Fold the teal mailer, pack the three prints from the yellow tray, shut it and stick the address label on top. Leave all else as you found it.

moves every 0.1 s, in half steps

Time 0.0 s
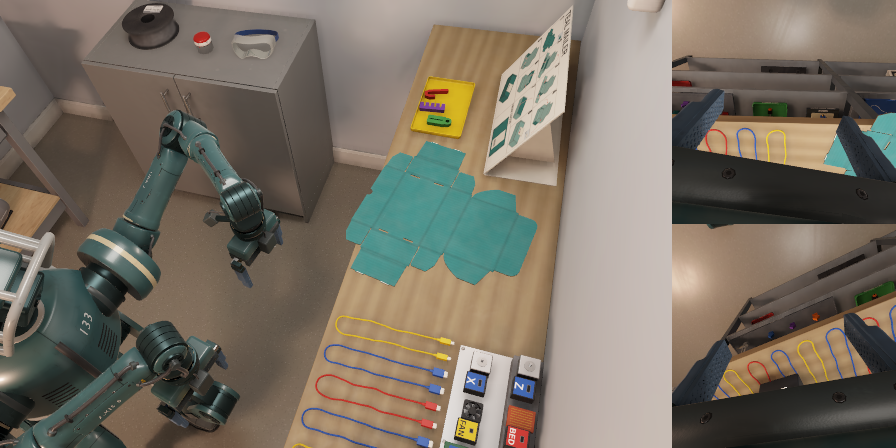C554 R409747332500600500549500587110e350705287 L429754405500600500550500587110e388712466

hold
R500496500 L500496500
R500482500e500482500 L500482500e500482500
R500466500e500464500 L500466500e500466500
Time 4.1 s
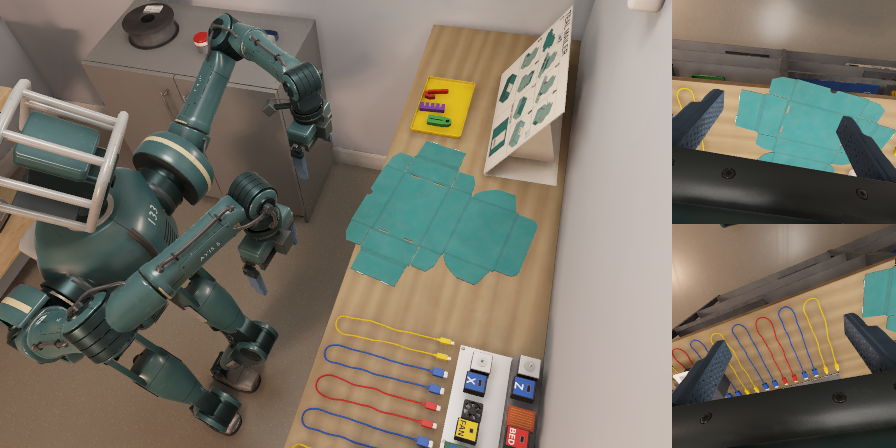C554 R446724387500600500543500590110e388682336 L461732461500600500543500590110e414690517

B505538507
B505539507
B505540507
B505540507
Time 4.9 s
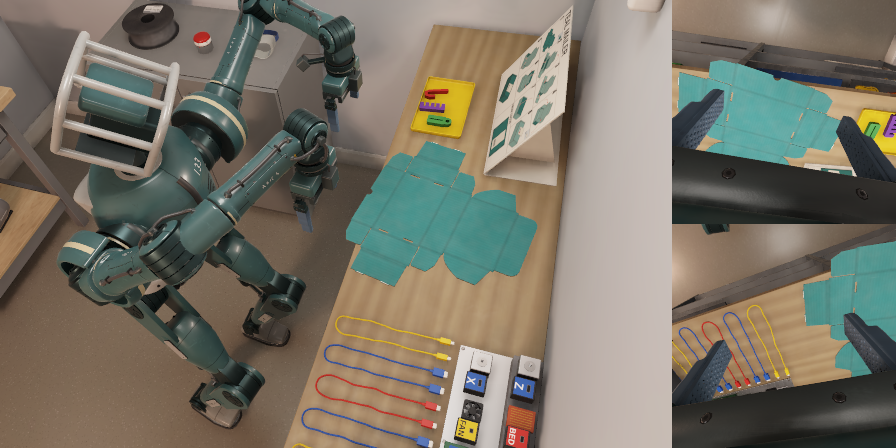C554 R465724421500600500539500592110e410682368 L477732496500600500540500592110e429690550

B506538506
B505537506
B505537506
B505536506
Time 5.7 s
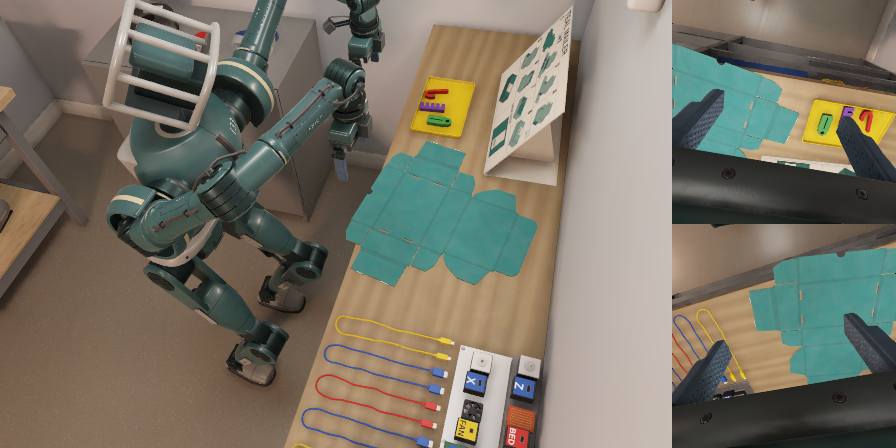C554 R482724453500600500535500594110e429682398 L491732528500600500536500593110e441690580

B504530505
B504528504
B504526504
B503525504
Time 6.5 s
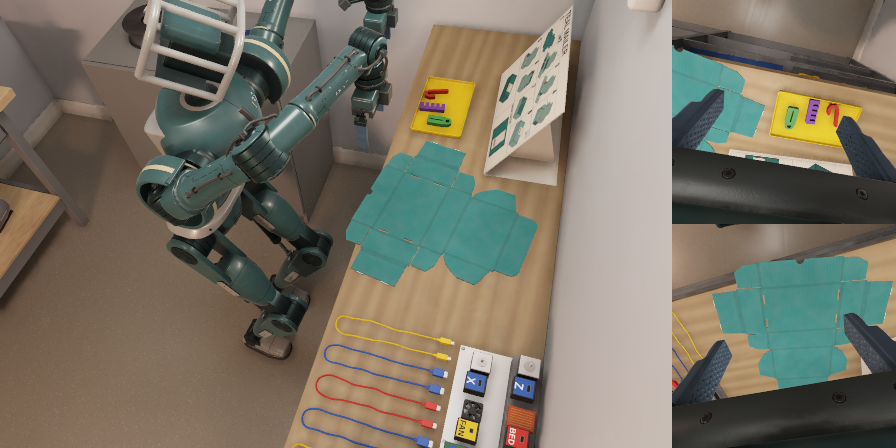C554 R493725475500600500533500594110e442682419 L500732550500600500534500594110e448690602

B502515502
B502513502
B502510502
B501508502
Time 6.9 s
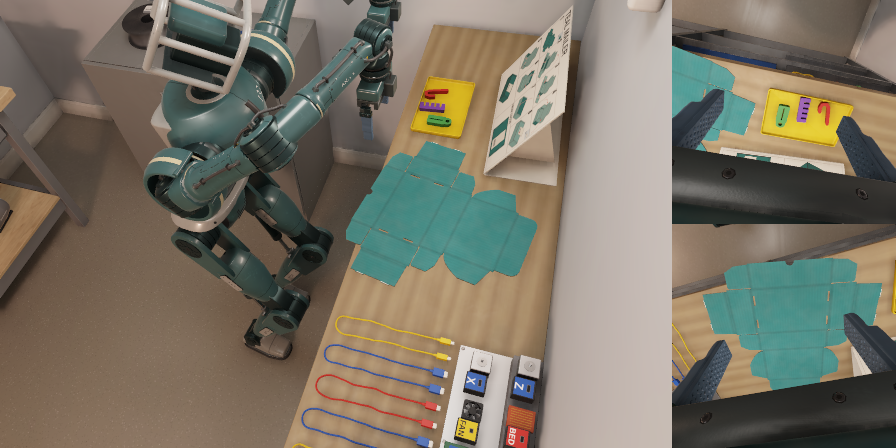C554 R495724480500600500532500595110e445682424 L502732555500600500533500594110e450690607

B501506501
B500504500
hold
hold
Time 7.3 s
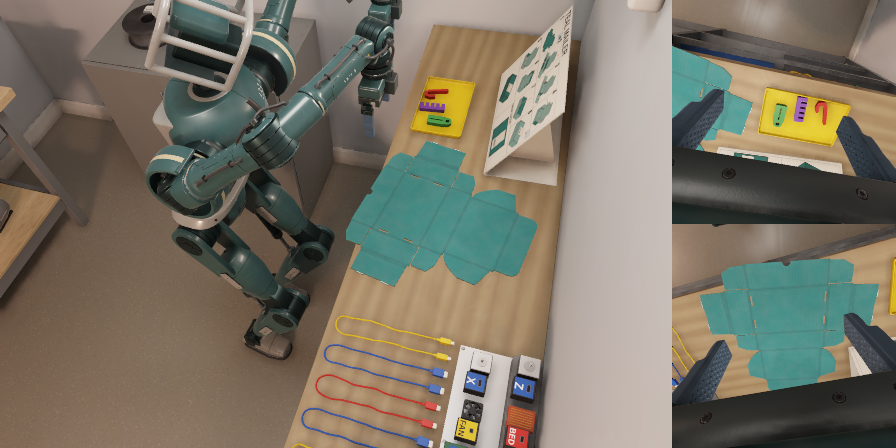C554 R496724481500600500532500595110e446682426 L503732557500600500533500594110e451690609

hold
hold
hold
hold
R502502497498500499500
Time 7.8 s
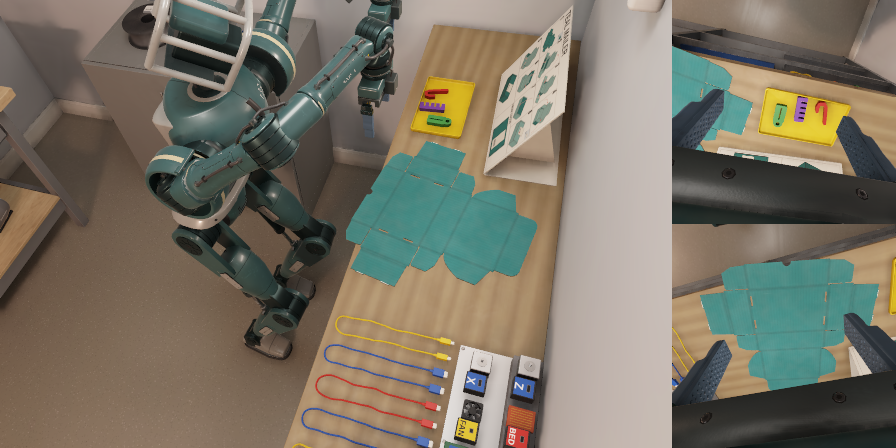C554 R496725481500600500532500595110e446682426 L503732556500600500533500594110e451690609

R506504495498502496500
R511508491496504495500
R517510485494506491500
R522512482492506487500e503506492
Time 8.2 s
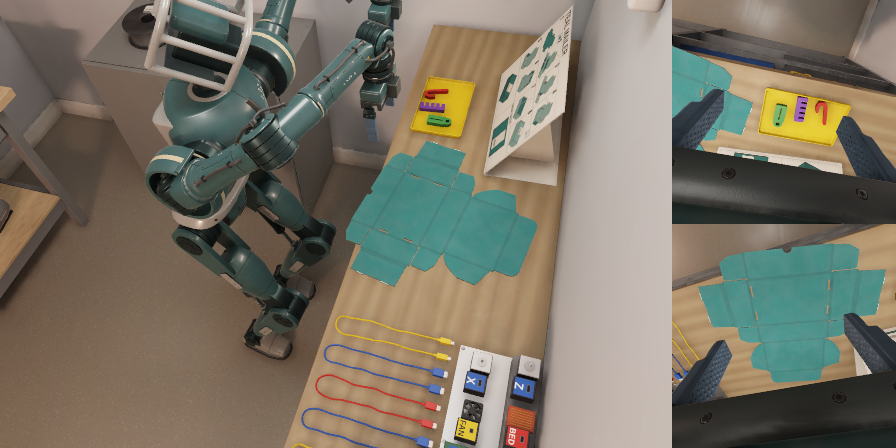C554 R499726479506600496535502593110e445682426 L503732556500600500533500594110e451690609

R525514478490506486500e504508491
R530516474490508483500e501506491
R534518468488508479500e501504488
R538518466486508478500e502506487
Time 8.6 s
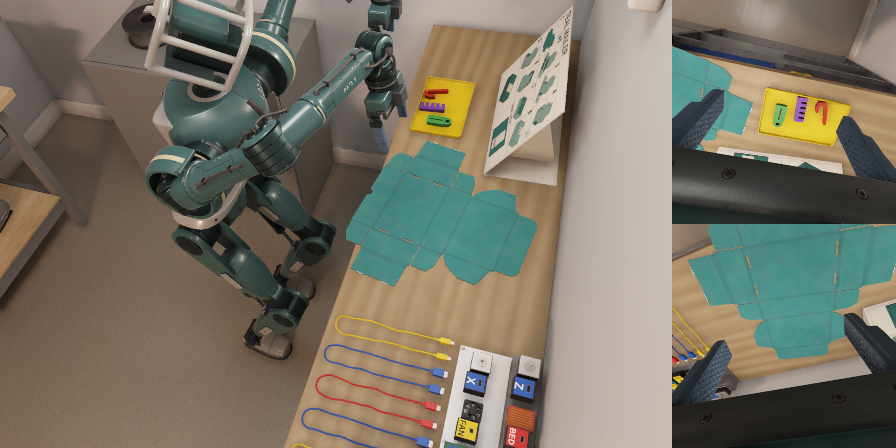C554 R506730472519597487541504591110e446684423 L503732556500600500533500594110e451690609

R542516464485508475500e502506487
R545514463483506471500e500508486
R546512461486504468500e500508483
R548508463487504466500e500510483
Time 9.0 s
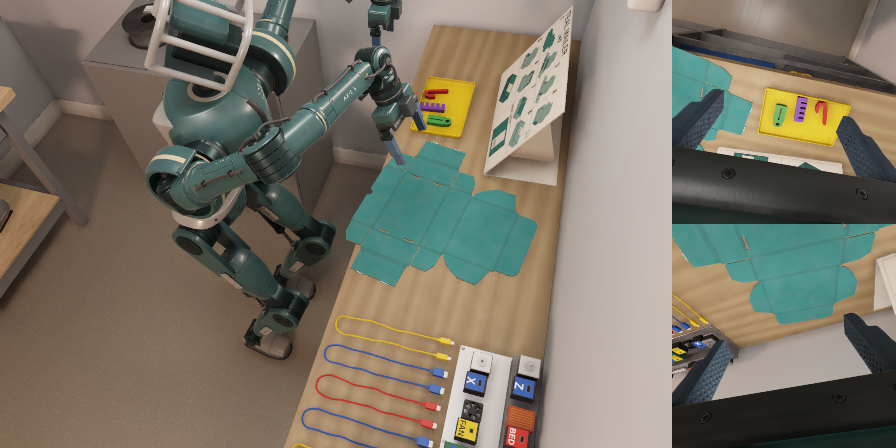C554 R516733464539589475546504589110e446685420 L503732556500600500533500594110e451690609

R549504464485502465500e501510484
R549502468485498463500e501510481
R548498473486494461500e500510478
R546496479487492459500e500514478
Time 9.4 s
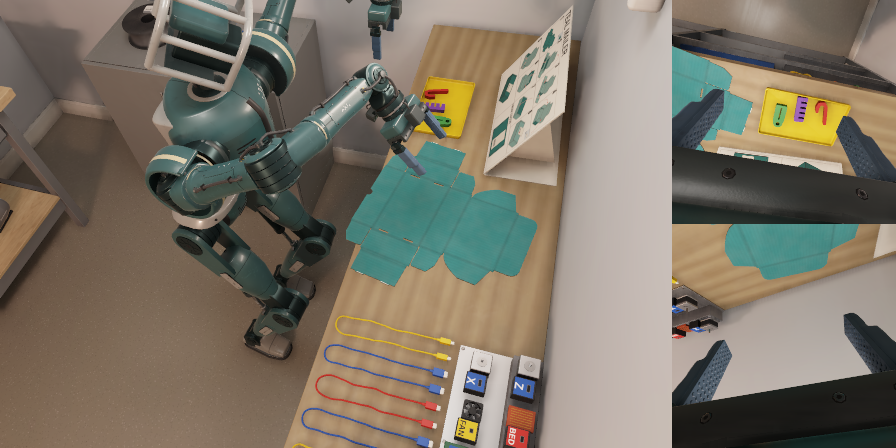C554 R527733458563570468545501589110e447688416 L503732556500600500533500594110e451689609

R542492488488488458500e499514480
R537490499490482459500e498512479
R533488508491478460500e499514477
R528488522493472461500
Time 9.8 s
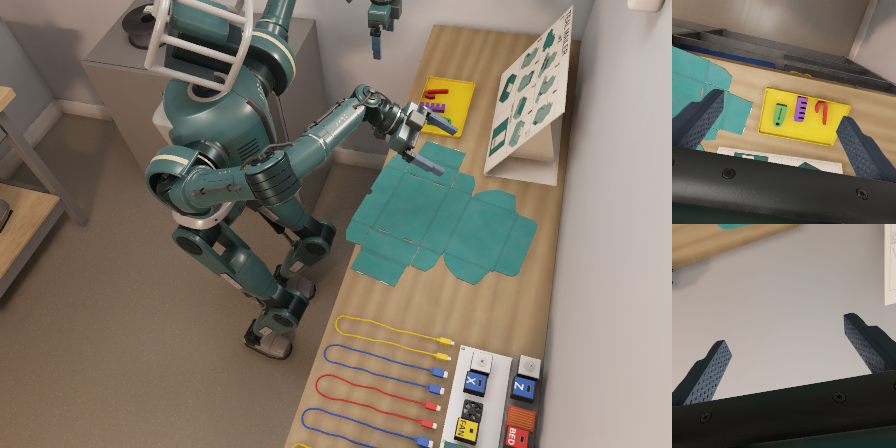C554 R534731458583548473533496594110e446691411 L503732556500600500533500594110e451690609

R523484540493464464500
R523476565493454464500
R522468591492442465500e506522485
R516462611488432468500e507520490
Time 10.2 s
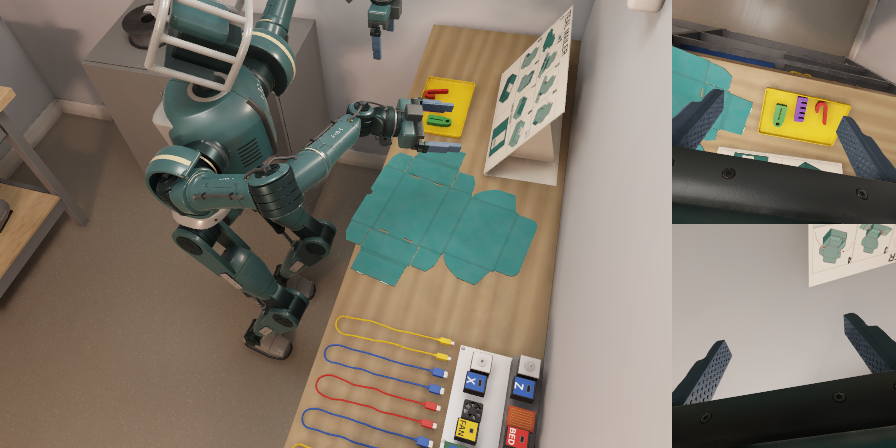C554 R540725475597520510491497600110e447695408 L503732556500600500533500594110e451689609

R507460617482430470500
R496464611476432471500
R483476602470434472500
R470488593466436472500
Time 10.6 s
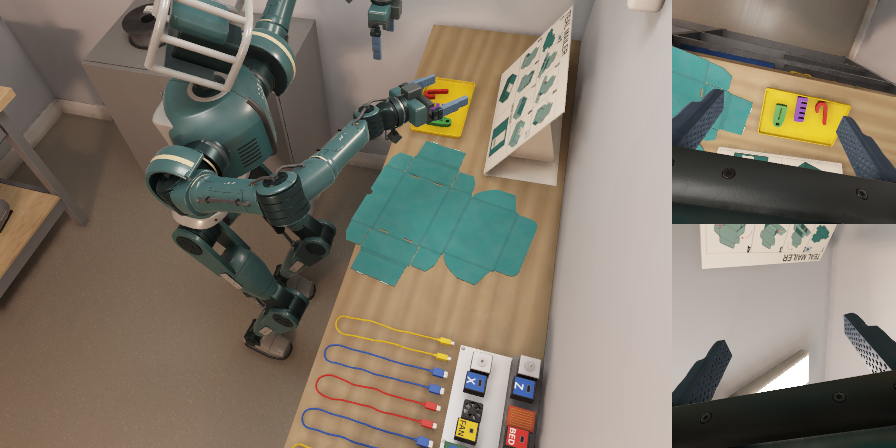C554 R537720499583507555445522581110e450700407 L503732556500600500533500594110e451689609

R462504580462438474500
R455520566459442474500
R453536550457444475500
R454550534454448478500
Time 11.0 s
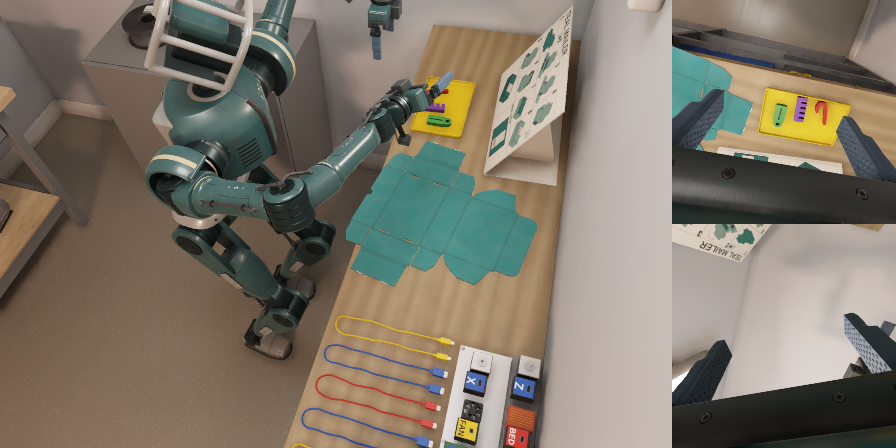C554 R528724511558514580426551545110e452705407 L503732556500600500533500594110e451689609

R456562518452452481500e507520500
R460572502449456482500e508526498
R468582483447460485500e507524500
R473582472447462488500e508522503
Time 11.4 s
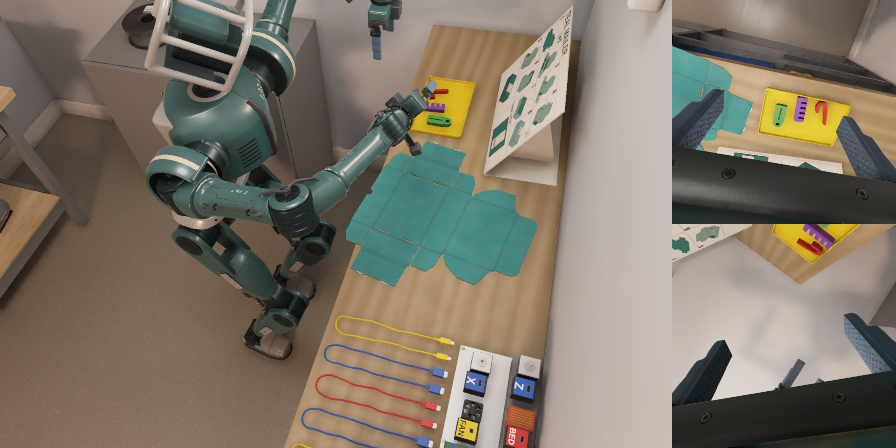C554 R520739511533540586428569495110e453710407 L503732556500600500533500594110e451690609

R477584460448466491500e506518502
R483582447450470492500e506518502
R489580439450474495500e506520502
R492574431449476496500e507516505
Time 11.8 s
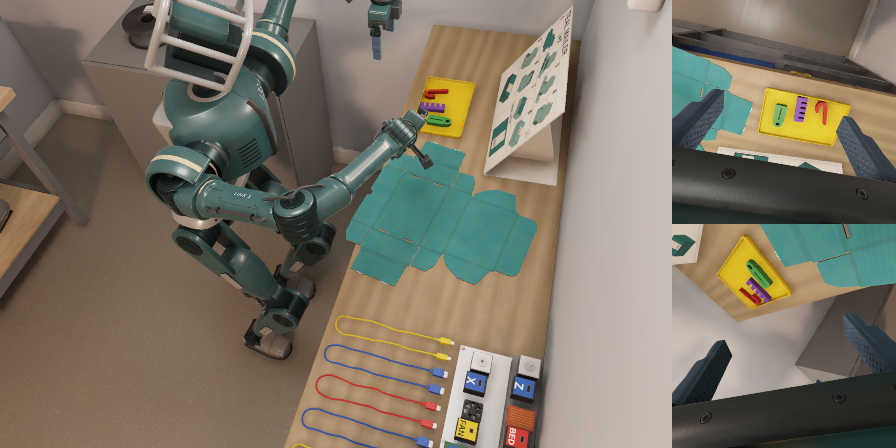C554 R516760498516572567440561449110e454715407 L503732556500600500533500594110e451690609

R495566426451480500500e505516503
R497556423456484501500e503516499
R497550423457486502500e505512503
R497542423459488503500e503512502
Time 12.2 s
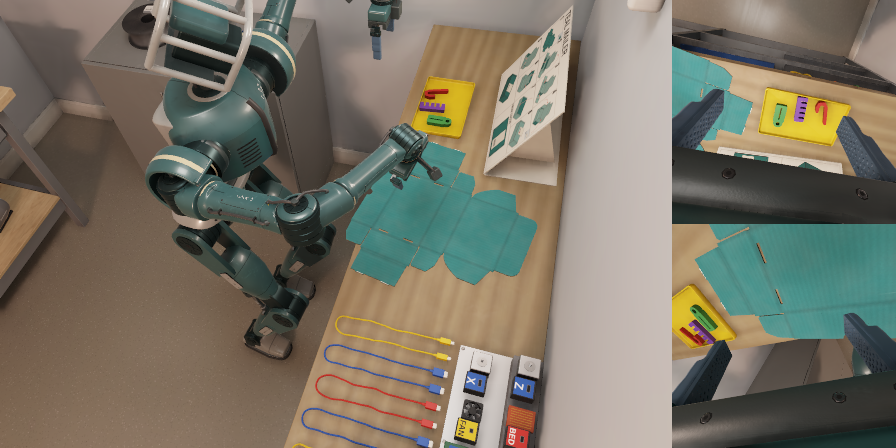C554 R515772481509591540448539424110e455718407 L503732556500600500533500594110e451689609

R497534427462490505500e503514502
R499528431465492505500e502514501
R499522438468494504500e504510505
R498516443472496505500e500510500
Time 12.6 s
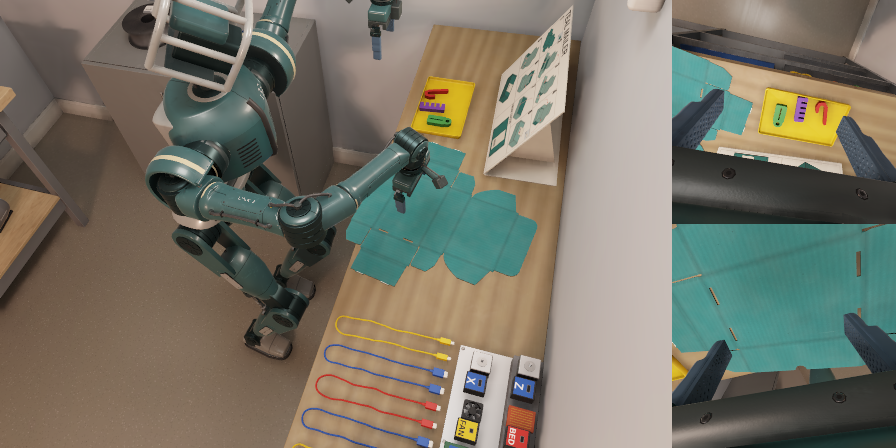C554 R515777466504599516451516414110e456721408 L503732556500600500533500594110e451690609

R498512450478498504500e503504502
R498508457481498504500e502504501
R498506467485498504500e500508500
R497504476488500504500e500506500
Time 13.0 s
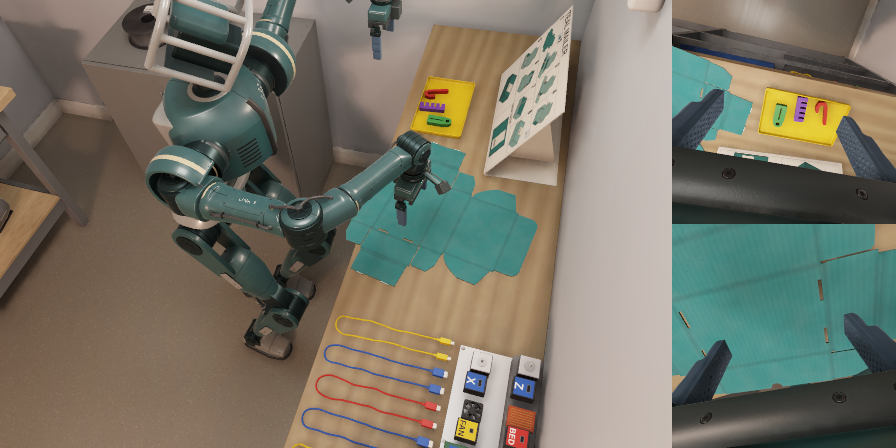C554 R515779457501600503452503412110e456723407 L503732556500600500533500594110e451690609

R499502484492500502500
R498502492
hold
hold
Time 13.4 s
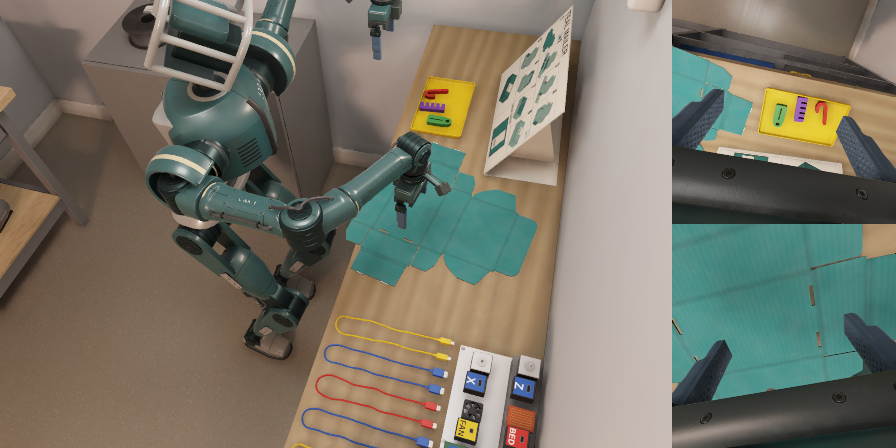C554 R514779456500600500452501412110e456723407 L503732556500600500533500594110e451689609

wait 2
L501500498
L504502498498502496500
L509504497497502493500
L516504494497504491500
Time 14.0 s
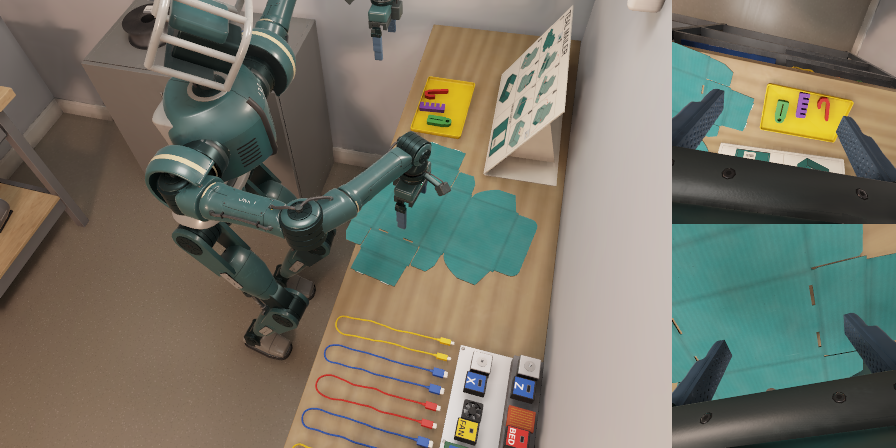C554 R514779456500600501452501412110e456723407 L504733556503600499534500594110e451690610

L518506491495506487500
L522506489491506484500e494508505
L526504487491506482500e492504504
L531504483492508477500e495508507
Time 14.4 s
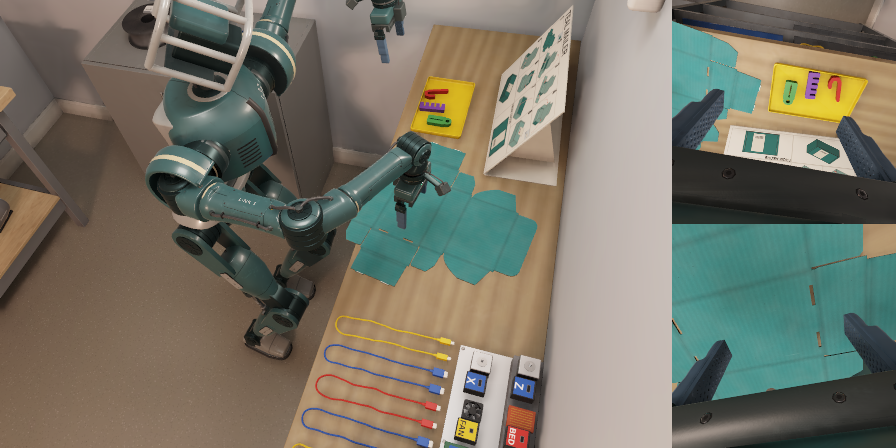C554 R514779456500600501452501412110e456723407 L510734553516598492539501592110e450691611

L535502481491512474500e496512509
L538500477490514472500e495514511
L538496473488516468500e495516511
L539492468487518466500e495520514
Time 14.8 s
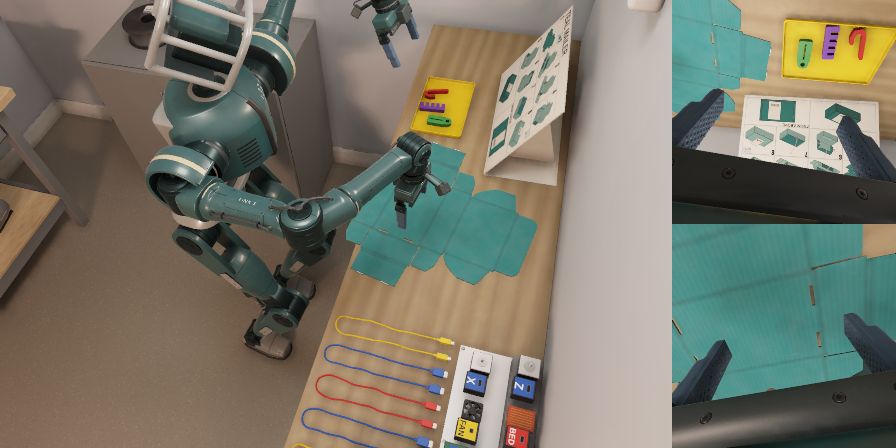C554 R514779456500600501452501412110e456723407 L518733547536591481549498587110e449694613

L541486465486520464500e495522514
L539480461485522458500e495524514
L535472456485524455500e494526515
L530464453486526454500e495526514
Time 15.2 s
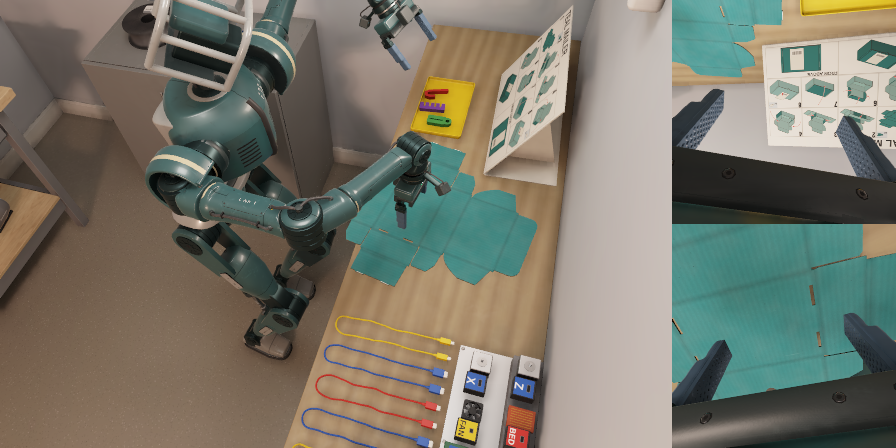C554 R514779456500600501452501412110e456723407 L526728538558573464562489578110e448699616

R500500500499500502500 L525460449485528451500e498530513
L518452446483530447500e497534515
L506444446484532443500e500540514
L496438446483532440500e503546514
